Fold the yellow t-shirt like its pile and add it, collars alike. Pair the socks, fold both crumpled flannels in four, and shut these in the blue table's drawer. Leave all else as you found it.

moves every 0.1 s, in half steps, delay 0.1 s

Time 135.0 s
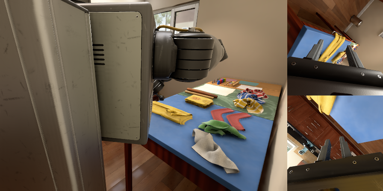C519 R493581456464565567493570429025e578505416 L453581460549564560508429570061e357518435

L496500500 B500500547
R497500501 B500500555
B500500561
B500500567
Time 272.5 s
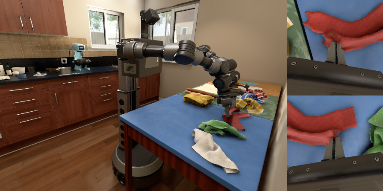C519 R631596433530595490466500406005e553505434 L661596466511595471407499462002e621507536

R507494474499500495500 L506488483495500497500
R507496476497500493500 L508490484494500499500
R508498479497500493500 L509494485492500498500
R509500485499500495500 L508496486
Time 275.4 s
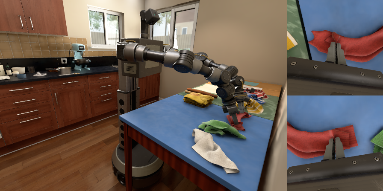C519 R641605428541590485466500406005e555517440 L672601459516590459407500462002e615520530

L500462500
L500468500
L500472500
L499478502
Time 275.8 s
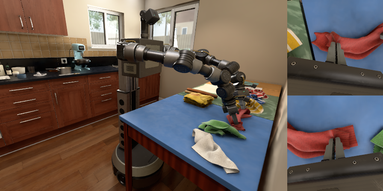C519 R641605428541590485466500406005e555517440 L672595459516590459407500463002e617514532

L499484502
L500492500
hold
hold
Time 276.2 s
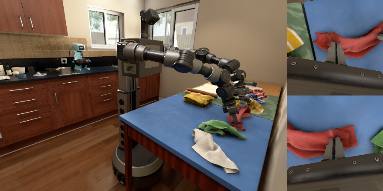C519 R641605428541590485466500406005e555517440 L672592459516590459407500463002e618513532

hold
hold
L501504503
L502510504
L502518504498498499500
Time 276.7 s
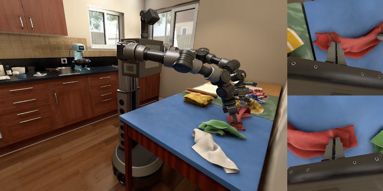C519 R641605428541590485466500406005e555517440 L672593459516590459407500463002e618513532

L500522500
L495524497
L489522495
L485520493
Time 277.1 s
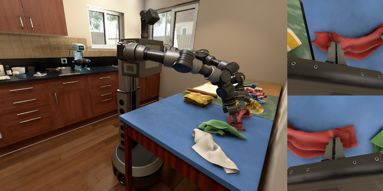C519 R641605428541590485466500406005e555517440 L671598459517590459408500462002e617516532

L483520494
L481520493
L483520494
L489518495
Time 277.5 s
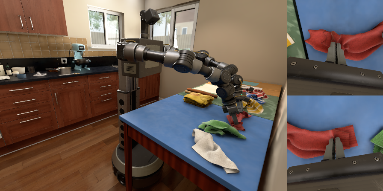C519 R641605427541590485466500406005e555517440 L668602458517590459408500462002e617518532

L493516496
L497514498
L498512499
hold
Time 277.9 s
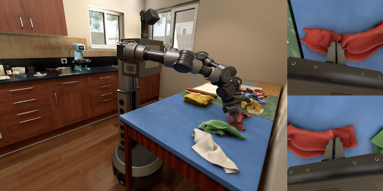C519 R641605427541590485466500406005e555517440 L667605457517590459408500462002e616520531

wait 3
R500500500
R500502500 L500500500
L500502500
R500502500
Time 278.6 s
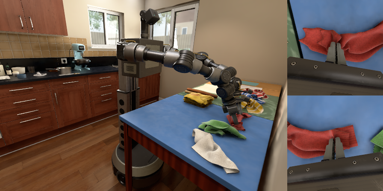C519 R641606427541590485466500406005e555518441 L667605457517590459408500462002e616521531

L501502498
R500502500
hold
R503502499 L498502499
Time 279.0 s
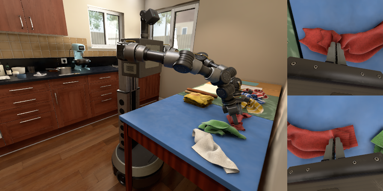C519 R641606427541590485466500406005e556518441 L667605457517590459408500462002e615521531

hold
R500500500
hold
hold
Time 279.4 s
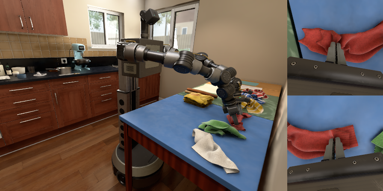C519 R642606427541590485466500406005e556518441 L667606457517590459408500462002e615522530

hold
R500500500500500500526 L502500501500500500528
L503500502
R499500497 L505500503
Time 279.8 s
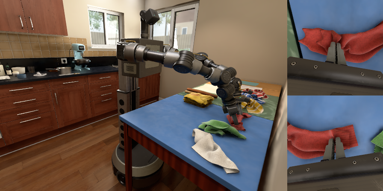C519 R642606427541590485466500406020e556518441 L668606457517590459408500462014e615522530

R499500495 L507500504
R499500495 L510500506
R499500495 L512500507
L514500508
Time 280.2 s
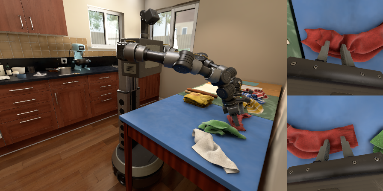C519 R641606427541590485466500406030e555518441 L669606458517590459408500462030e615523530

R498500496 L514500508
L513502506
R499500497 L513502506
L511502505
